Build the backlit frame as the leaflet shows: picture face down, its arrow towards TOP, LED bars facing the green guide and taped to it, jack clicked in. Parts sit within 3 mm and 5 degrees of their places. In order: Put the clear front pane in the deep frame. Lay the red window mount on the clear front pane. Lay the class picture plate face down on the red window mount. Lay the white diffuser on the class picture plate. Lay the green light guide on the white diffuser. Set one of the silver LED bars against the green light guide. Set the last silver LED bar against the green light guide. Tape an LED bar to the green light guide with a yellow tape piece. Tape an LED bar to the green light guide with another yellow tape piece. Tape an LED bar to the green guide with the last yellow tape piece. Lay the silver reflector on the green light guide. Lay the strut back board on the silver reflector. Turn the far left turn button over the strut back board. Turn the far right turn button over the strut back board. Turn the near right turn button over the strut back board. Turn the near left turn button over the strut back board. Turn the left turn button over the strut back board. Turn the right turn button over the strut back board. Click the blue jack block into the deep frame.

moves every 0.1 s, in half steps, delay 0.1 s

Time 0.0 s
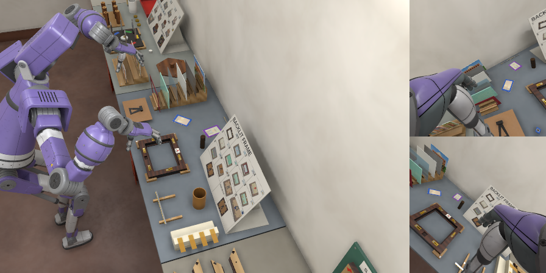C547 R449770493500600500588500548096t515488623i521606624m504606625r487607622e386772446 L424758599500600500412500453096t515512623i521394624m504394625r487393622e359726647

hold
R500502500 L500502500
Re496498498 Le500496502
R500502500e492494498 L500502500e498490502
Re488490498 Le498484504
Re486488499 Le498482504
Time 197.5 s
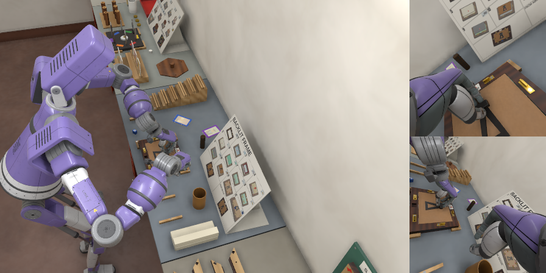C547 R486799482504600508545491589005t515532625i516561625m506543574r490540566e432768397 L468835540491600498405491470013t516470624i521442625m504442625r487448621e411773599

Lt500505500i500494500m500493500r500493500
Lt500506500i500492500m500492500r500487500
Lt500503500r500489500
Lt499500500r500492500
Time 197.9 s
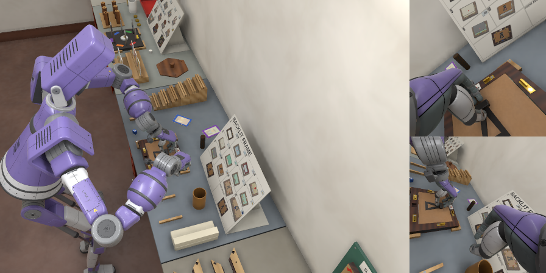C547 R486799482504600508545491589005t515532625i516561625m506543574r490540566e432768397 L468835540491600498405491470025t515475624i521435625m504435625r487437621e411773599

Lt500499500i500498500
hold
hold
L500494500
L500484500
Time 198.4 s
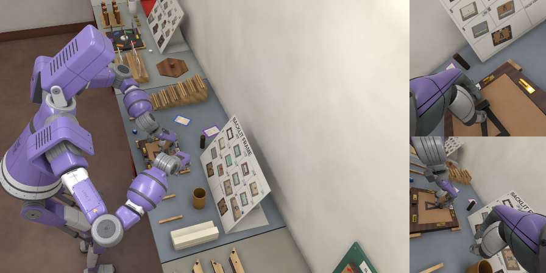C547 R486799482504600508545491589005t515532625i516561625m506543574r490540566e432768397 L468835540491600498405491470026t515474624i521433625m504433625r487432621e411772599

L500468500e506480506
L500458500e506474506
L500472500
hold
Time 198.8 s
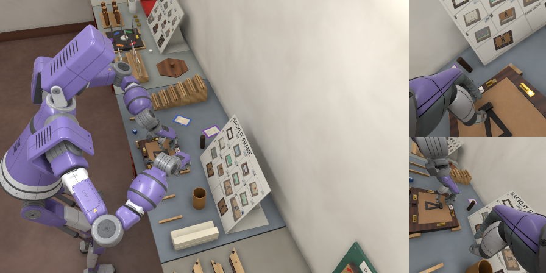C547 R486799482504600508545491589005t515532625i516561625m506543574r490540566e432768397 L468828540491600498405491470026t515474624i521433625m504433625r487432621e412769600

hold
hold
hold
Lt515495500i500488502m500494502r500499500
Lt539475492i502464498m500481504r500487503
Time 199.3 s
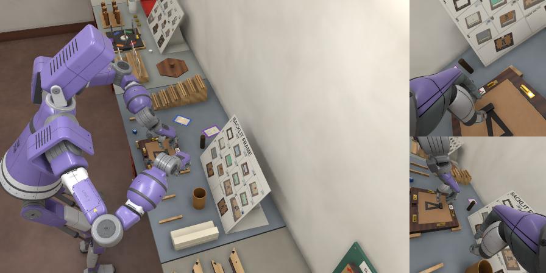C547 R485799482504600508545491589005t515532625i516561625m506543574r490540566e432768397 L468828540491600498405491470026t516474624i521432625m504433625r487432621e412769600

Lt549456477i504443487m500449500r498467501
Lt535443462i505443475m501426479r496441488
Lt502442456i503465479m501438474r496444479
Lt488462470i502484487m501467478r498464481
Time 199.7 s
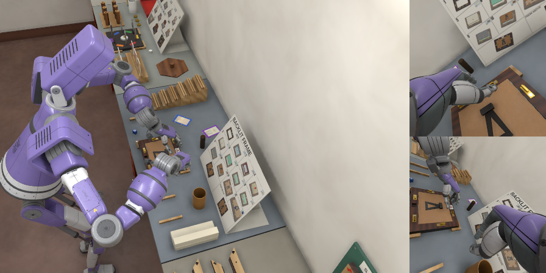C547 R486799482504600508545491589005t515532625i516561625m506543574r490540566e432768397 L468828540491600498405491470041t571424596i525370610m504367619r484384619e412769600

Lt490485489i500493493m500495496r500487490
Lt497501502i497507507m500507506r500494495
Lt498515510i491537523m499547521r501520512
Lt488528513i491570527m500590502r503567514
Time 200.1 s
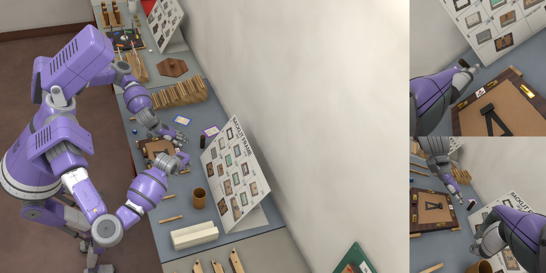C547 R486799482504600508545491589005t515532625i516561625m506543574r490540566e432768397 L468828540491600498405491470025t561400577i524365606m504356611r483361603e412769600

Lt474539508i495578514m502592464r506594481
Lt463543494i500555501m503556453r506571453
Lt470541493i501523497r504531454
Lt473540492i499508498
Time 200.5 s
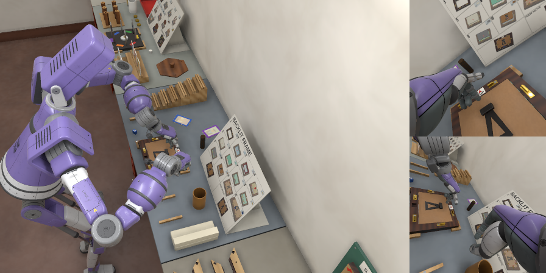C547 R485799482504600508545491589005t515532625i516561625m506543574r490540566e432768397 L468828540491600498405491470000t551413591i516439628m506456583r489458581e412769600

Lt474540491m500501494r500501493
L501500504501502498500t473542489i499506499m500500495r500500495
L504500518502508488500t475541490i498506499
L510500535503514478500t476541491r500500498
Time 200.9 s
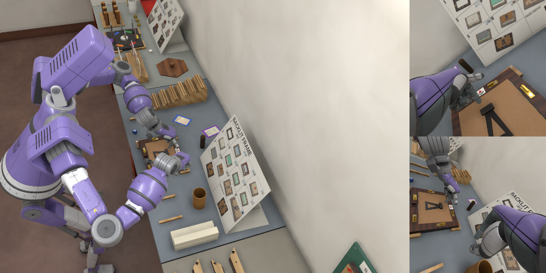C547 R486799482504600508545491589005t515532625i516561625m506543574r490540566e432768397 L469828541493600499405493471000t552413591i515439628m506457575r490460567e410769602

L513502544504516474500t475543489i497506498
L513504549504516474500t487543484
L518506561504518474500t493532495i497503499
L522506568502516473500t496510498e442492542
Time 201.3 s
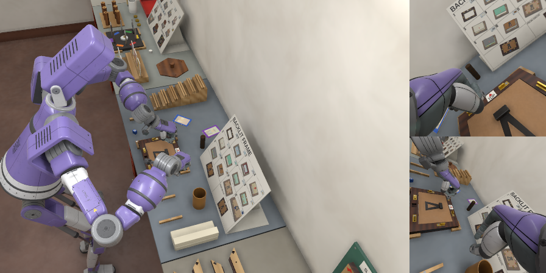C547 R486799482504600508545491589005t515532625i516561625m506543574r490540566e432768397 L472828551512599502402512483000t531449581i517449625m506457575r490460566e400768610

L517508563502514473500t498504499i497502499
L511506544504514474500t498504499i498503499
L505506523503510484500
L502502507t498501500i499502499
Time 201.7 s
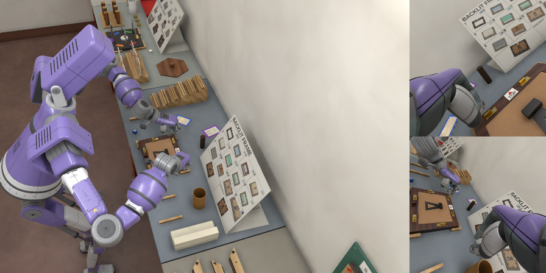C547 R485799482504600508545491589005t515532625i516561625m506543574r490540566e432768397 L476830563530595502405530494000t527456580i517450625m506457575r490460566e390769615

Lt498500500
Lt498500500
Lt497500500i499501500
Li500502500
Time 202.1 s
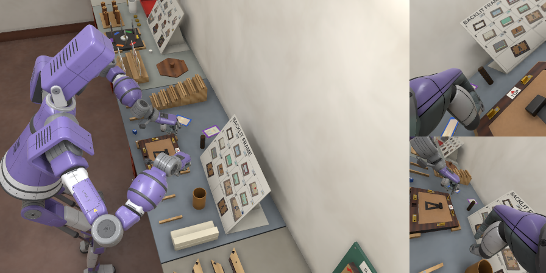C547 R486799482504600508545491589005t515532625i516561625m506543574r490540566e432768397 L476830563531595502405531495000t524457580i517451625m506457575r490460566e390769615

Lt498499500i500501500
Lt498499500
L498500499
hold
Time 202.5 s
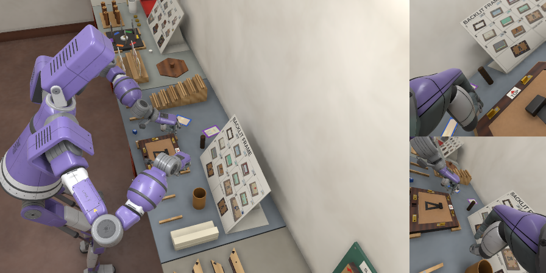C547 R486799482504600508545491589005t515532625i516561625m506543574r490540566e432768397 L476830563531595502405531495000t521456580i517453624m506457575r490460566e390769615

hold
hold
L502508501
L502516501501498498500
L501524498
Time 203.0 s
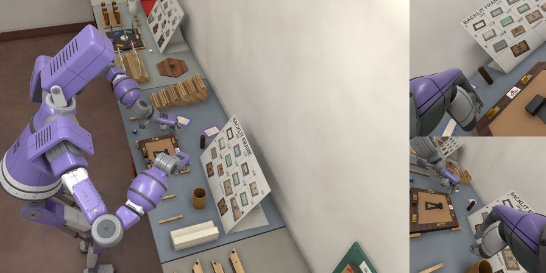C547 R485799482504600508545491589005t515532625i516561625m506543574r490540566e432768397 L476831563531595502405531495000t521456580i517452624m506457575r490460566e390770615

L501526498500500500500
L498518499
L492508499
L478502495
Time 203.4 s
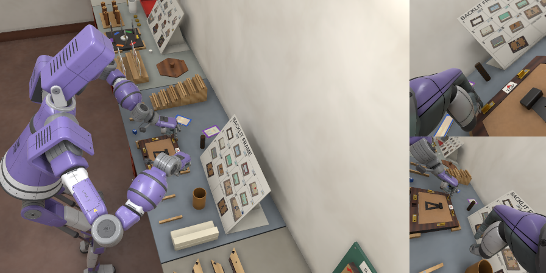C547 R486799482504600508545491589005t515532625i516561625m506543574r490540566e432768397 L476835563531595502405531494000t521456580i517452624m506457575r490460566e390772614

L469500492e487500506
L472500489e492500504
L477502486i501505499e496502501
L483502482i501508498
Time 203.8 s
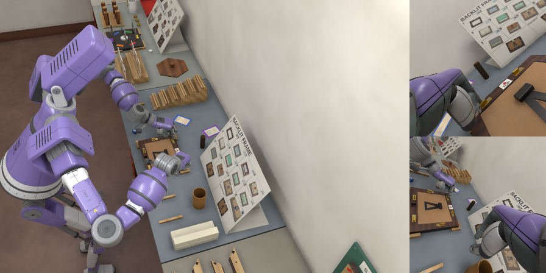C547 R486799482504600508545491589005t515532625i516561625m506543574r490540566e432769397 L472835562532595502405532494000t521456580i516446626m506457575r490460566e388772615

L488500479i502510497
L494500479i502511497
L499502483i502511497
R498500499 L498502487i501509497
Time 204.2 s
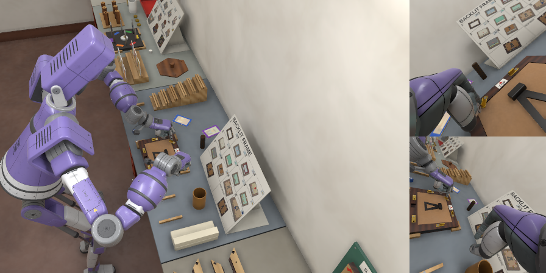C547 R486799482504600508545491589005t515532625i516561625m506543574r490540566e432768397 L470835559531595503405532494000t521456580i517449626m506457575r490460566e389774614

Li501509497
L497500491
Li502509497
Li502509497
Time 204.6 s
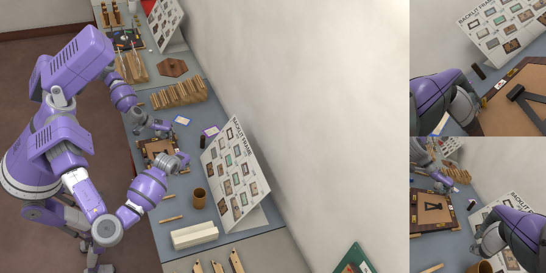C547 R485799482504600508545491589005t515532625i516561625m506543574r490540566e432768397 L470835558531595503405532494000t521456580i517451625m506457575r490460566e389774614

hold
Li501508497
hold
hold
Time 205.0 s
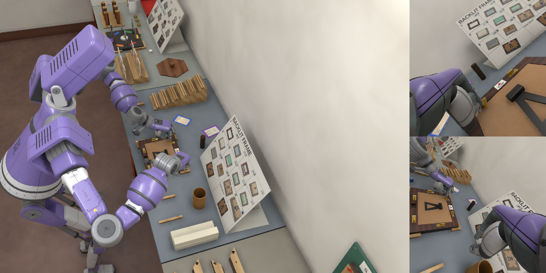C547 R485799482504600508545491589005t515532625i516561625m506543574r490540566e432768397 L470835558531595503405532494000t521456580i518454624m506457575r490460566e389774614

L497502491i501505498
L498502487
L499500485
L500500487
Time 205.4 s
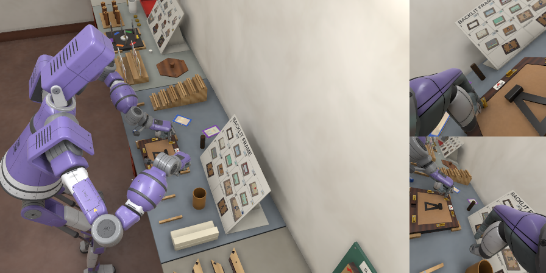C547 R485799482504600508545491589005t515532625i516561625m506543574r490540566e432768397 L470835557531595503405531494000t521456580i518455624m506457575r490460566e389774613

hold
hold
L501500490
L504500489
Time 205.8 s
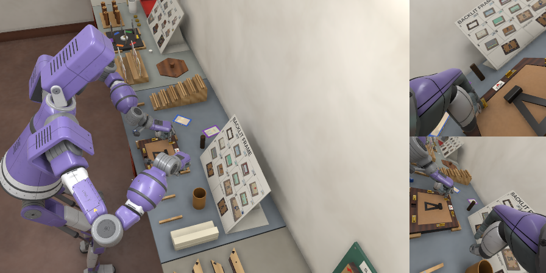C547 R485799482504600508545491589005t515532625i516561625m506543574r490540566e432768397 L470835557531595503405531494000t521456580i518456623m506457575r490460566e390774613

Li500503499
Li500499500
hold
Li500501499
Li500501500
L498498499i499500500
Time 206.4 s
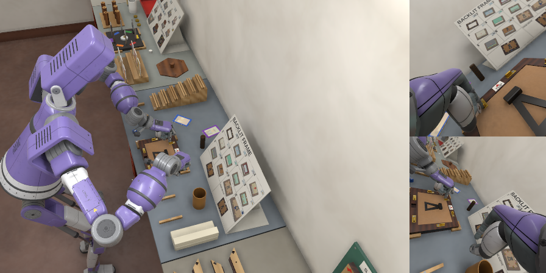C547 R485799482504600508545491589005t515532625i516561625m506543574r490540566e432768397 L471835557531595503405531494000t521457580i518456623m506457575r490460566e390774613

L496492507i500499500
L495484509i500499500
L502478501i500498500
L526484466e538500481
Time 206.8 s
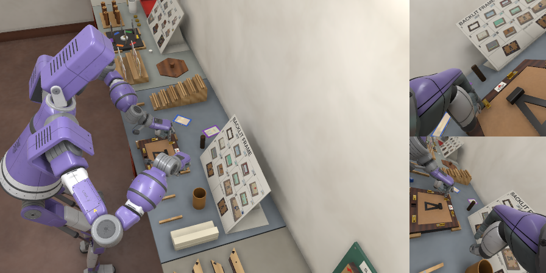C547 R485799482504600508545491589005t515532625i516561625m506543574r490540566e432768397 L470832558531595502405531494000t521456580i518456623m506457575r490460566e389773614

L549490428e572514454
L559496410e584520437
L557496416e576518435
L542500438
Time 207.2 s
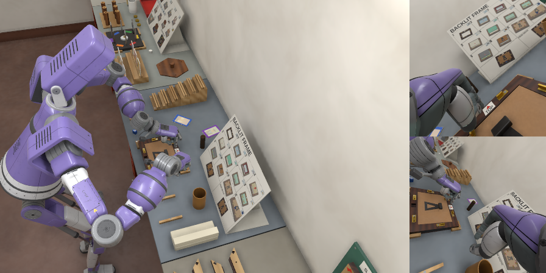C547 R485799482504600508545491589005t515532625i516561625m506543574r490540566e432768397 L482831541531595502405531494000t521456580i518456623m506457575r490460566e405776602

L522508465
L508518488
L501524496
L498518499
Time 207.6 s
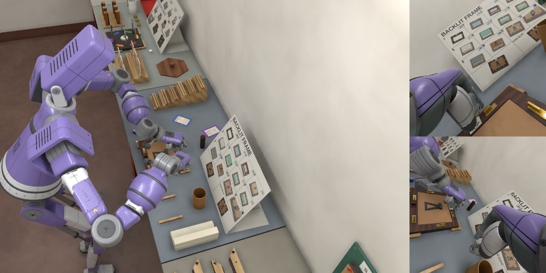C547 R485799482504600508545491589005t515532625i516561625m506543574r490540566e432769397 L485834536531595502405531494000t521456580i518456623m506457575r490460566e408779598

L492508497
L479504493
L468502489
L467502485i499499500e496504501
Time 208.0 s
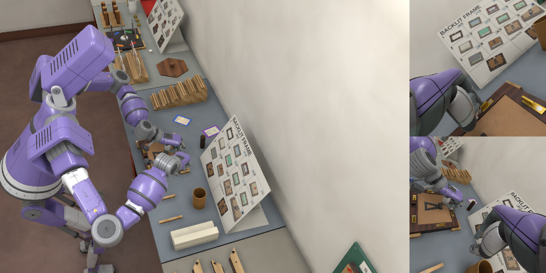C547 R485799482504600508545491589005t515532625i516561625m506543574r490540566e432768397 L481835535532595502405532494000t521456580i517451625m506457575r490460566e407781598

L474502483
L484502480
L490502478
L496502480i500503499
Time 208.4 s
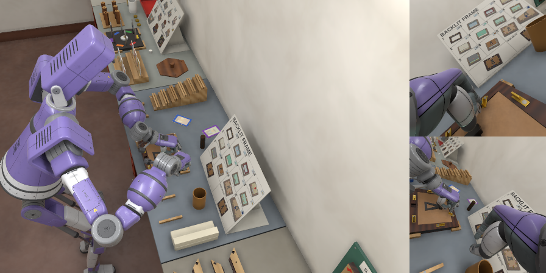C547 R485799482504600508545491589005t515532625i516561625m506543574r490540566e432768397 L478835533531595503405532494000t521456580i517449625m506457575r490460566e407781597

L499502483i500503499
Li500503499
Li500502499
hold
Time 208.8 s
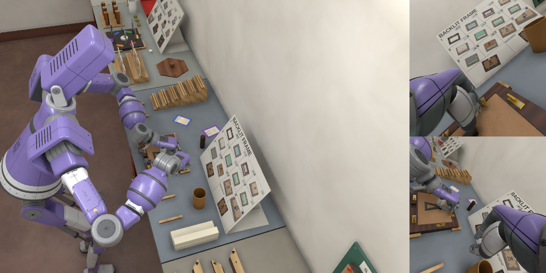C547 R485799482504600508545491589005t515532625i516561625m506543574r490540566e432768397 L479835531531595503405531494000t521456580i517451625m506457575r490460566e408782596

hold
L499500491
L499500489
L499500489
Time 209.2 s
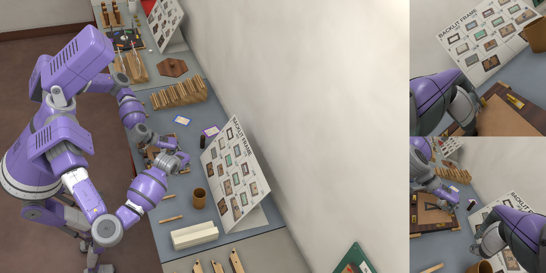C547 R485799482504600508545491589005t515532625i516561625m506543574r490540566e432768397 L479835531531595503405531494000t521456580i517452624m506457575r490460566e408782595

L499500489i500499500
hold
hold
L496496499
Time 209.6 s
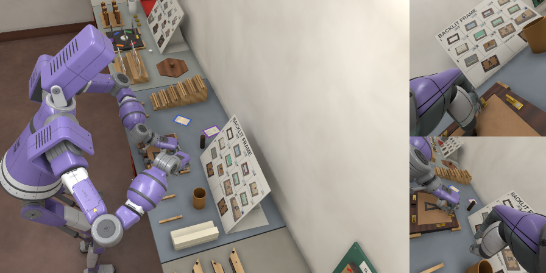C547 R485799482504600508545491589005t515532625i516561625m506543574r490540566e432768397 L479835531531595503405531494000t521456580i517453624m506457575r490460566e408782595

L494492506
L497482509
L492478506
L462484481i500498501e499500502
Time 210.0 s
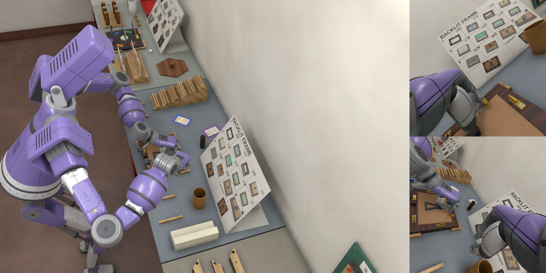C547 R485799482504600508545491589005t515532625i516561625m506543574r490540566e432768397 L477832532531595502405531494000t521456580i518454624m506457575r490460566e407781597

L430494458e499516489
L414496446e497530478
L409496445e497536472
L412498448e499538466
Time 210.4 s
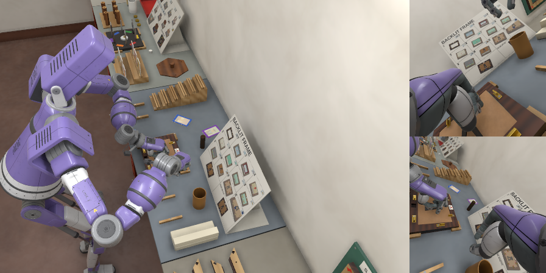C547 R485799482504600508545491589005t515532625i516561625m506543574r490540566e432769397 L460831521531595502405532494000t521456580i518452625m506457575r490460566e406786593

L418500450e499538460
L443502462
L467508479
L486520491
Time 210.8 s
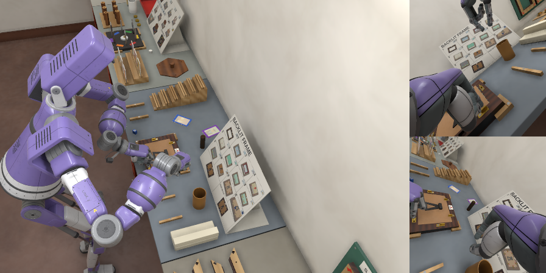C547 R485799482504600508545491589005t515532625i516561625m506543574r490540566e432768397 L447831513531595502405532494000t521456580i518452625m506457575r490460566e406793587

L497526497
L502520501
L507508504
L520502509
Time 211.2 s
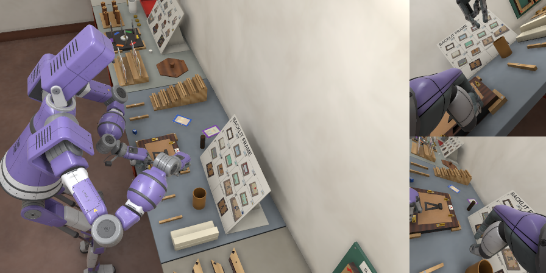C547 R485799482504600508545491589005t515532625i516561625m506543574r490540566e432768397 L447835513531595502405531494000t521456580i518452625m506457575r490460566e404794587

L532500511e510484509
L531500514e509482511
L525500519i499495502e504486514
L516500520
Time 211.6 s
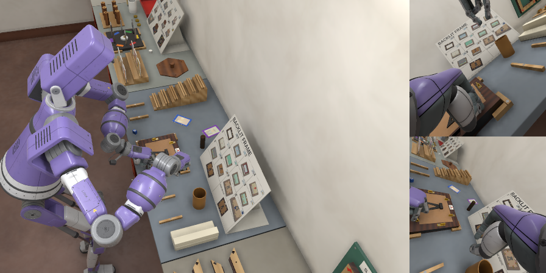C547 R485799482504600508545491589005t515532625i516561625m506543574r490540566e432769397 L451835515531595502405531494000t521456580i519459622m506457575r490460566e405791589

L510500522i498493503
L504500520i498490504
L503500518
Li498491503
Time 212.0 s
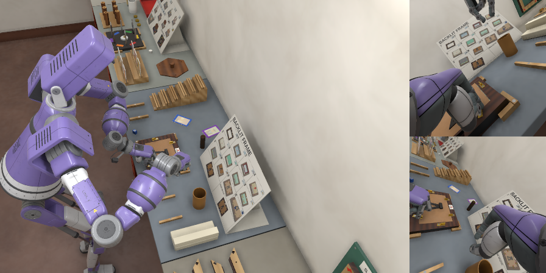C547 R485799482504600508545491589005t515532625i516561625m506543574r490540566e432769397 L452835518531595501405531495000t521456580i518457623m506457575r490460566e404790591

Li498491503
Li498491503
Li498490503
hold
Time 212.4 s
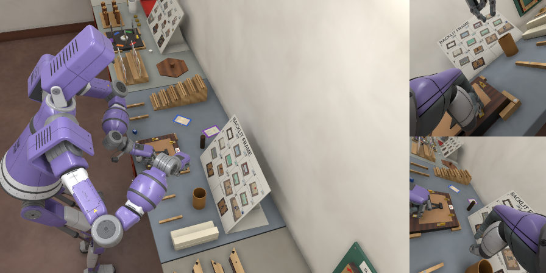C547 R485799482504600508545491589005t515532625i516561625m506543574r490540566e432769397 L452835518531595501405531494000t521456580i518454624m506457575r490460566e404790591

Li498491503
hold
Li498493502
hold
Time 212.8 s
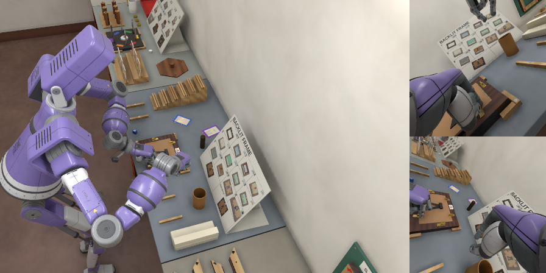C547 R485799482504600508545491589005t515532625i516561625m506543574r490540566e432769397 L452835518531595502405531494000t521456580i517449625m506457575r490460566e404790592

L500502506i499495501
L499502508
L499500508
L499500508i499497501
hold
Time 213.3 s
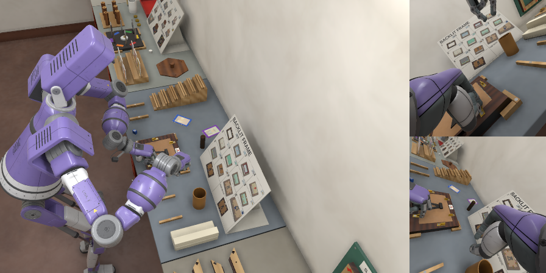C547 R485799482504600508545491589005t515532625i516561625m506543574r490540566e432769397 L452835519531595502405531494000t521456580i517448626m506457575r490460566e404790592

hold
L503498497
L506494489i499498500
L506484489i499499500
